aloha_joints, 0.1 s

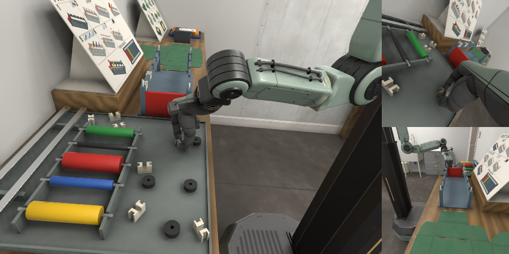R joints -20 -4 106 -37 -96 79, 479 17 889, 0 0 -100, 42 -91 0, 10, tips 20 35 148, 21 77 150, 8 53 89, -13 48 79. Torso joints 781. Base. Camera 485 516 1268, -4 -83 -55, -100 0 8
[-0.349, -0.072, 1.847, -0.647, -1.680, 1.377, 0.09, 0.020, 0.035, 0.148, 0.021, 0.077, 0.150, 0.008, 0.053, 0.089, -0.013, 0.048, 0.079, 0.781, 0.000, 0.000, 0.000]

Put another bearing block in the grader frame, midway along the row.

[-0.349, -0.071, 1.847, -0.647, -1.680, 1.377, 0.04, 0.020, 0.039, 0.148, 0.021, 0.071, 0.150, 0.008, 0.053, 0.088, -0.013, 0.048, 0.079, 0.781, 0.000, 0.000, 0.000]
